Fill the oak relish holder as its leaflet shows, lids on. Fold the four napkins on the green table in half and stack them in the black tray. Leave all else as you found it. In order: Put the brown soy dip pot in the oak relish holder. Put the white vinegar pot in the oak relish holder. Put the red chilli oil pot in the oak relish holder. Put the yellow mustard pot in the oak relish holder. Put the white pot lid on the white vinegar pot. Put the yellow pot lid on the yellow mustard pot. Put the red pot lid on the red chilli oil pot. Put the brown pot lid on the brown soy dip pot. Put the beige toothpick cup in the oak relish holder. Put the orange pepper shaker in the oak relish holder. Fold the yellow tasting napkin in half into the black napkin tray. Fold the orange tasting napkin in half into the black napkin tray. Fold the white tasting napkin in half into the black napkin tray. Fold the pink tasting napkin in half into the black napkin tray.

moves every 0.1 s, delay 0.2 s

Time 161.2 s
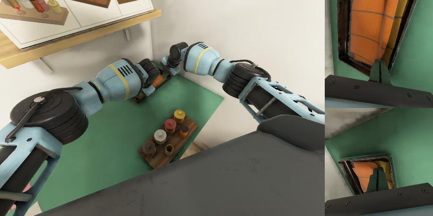C555 R504616393468591526567541438002e567560317 L470618353468591526567541438002e443553277 E481554

hold
hold
R500500500503500504500 L499500500503500503500
R501499500506500508500 L499499500506500507500
R502498500508500511500 L500497499508500510500
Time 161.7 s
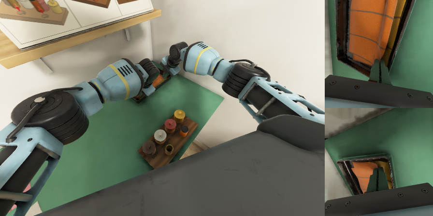C555 R505616393465589529565545439002e570561316 L470618353465589529565545439002e443553277 E481554

R501498500509500512500 L500496499509500512500
R501498500510500511500 L499497499509500512500
R501497500509500510500e523507493 L499498499508500511500
R501498500505500507500 L500499499505500506500
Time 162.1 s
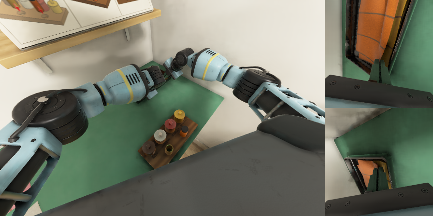C555 R505615393451577541556563447002e582566313 L470617353451577540556563446002e444553278 E481554

L500500500502500502500
L499500500
hold
hold
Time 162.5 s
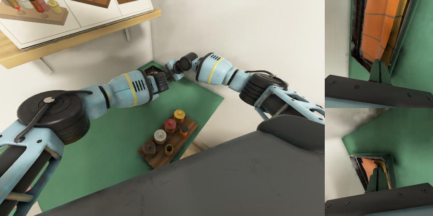C555 R505615393448574543554567449002e585567312 L470616353448574543554567449002e445553278 E481554

R500499500500500500515 L500499500500500500514
R500498500500500500512 L500498500500500500512
R502496499 L501496498
R504494497 L503494497
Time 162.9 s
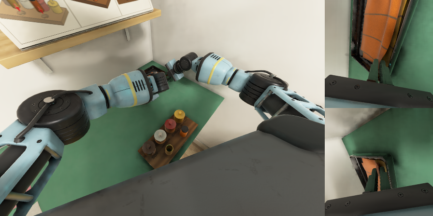C555 R505614393448574542554567449014e585567312 L470616352448574543554567449014e445553278 E481554

R505491496500500499500 L505491496499500499500e499491501
R504488496499500498500 L506488496498500498500
R503486497498500497500 L504486497498500498500
R501486499497500497500 L501485499498500497500
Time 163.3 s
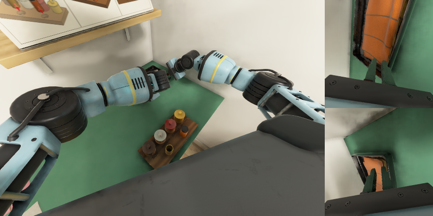C555 R507610391450576542555565448014e588565312 L472611351450576542555565447014e444550278 E481554

R499487501497500497500 L499486500497500496500
R497489502497500497500 L497489502497500497500
R498493502498500498500 L498494502498500498500
hold
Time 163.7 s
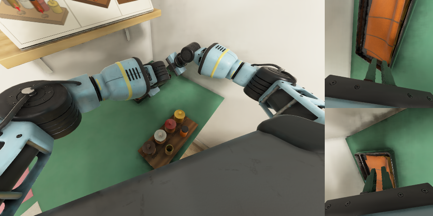C555 R507605391453579539557561446014e586561314 L472606351453579539557561445014e442546278 E481554

R500500500
hold
hold
hold
B501500501
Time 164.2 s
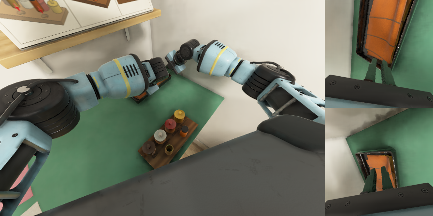C555 R507604391453580538558560445014e585561314 L471606351454580538558560445014e442546278 E481554

B503500504
B506500507
B508500509
B508500509
B507500508
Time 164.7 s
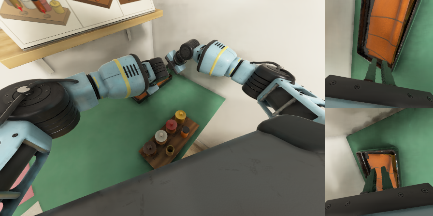C555 R506604392453580538558561445014e585561314 L471606351454580538558560445014e442546278 E481554

B504499505
hold
hold
hold
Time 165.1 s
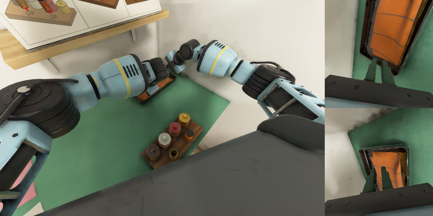C555 R507604391453580538558560445014e585561314 L471606351454580538558560445014e442546278 E481554

R500500500
hold
hold
hold
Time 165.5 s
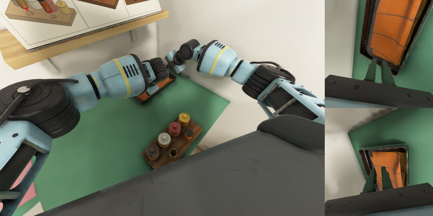C555 R507604391453580538558560445014e585561314 L471606351454580538558560445014e442546278 E481554

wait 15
R498501502500501500500 L498501503500501500500
R495502505501502499496 L495502506500502500496
R491503508502503499500 L491503509500503499500
R487504510502504499500 L489503513501504499495
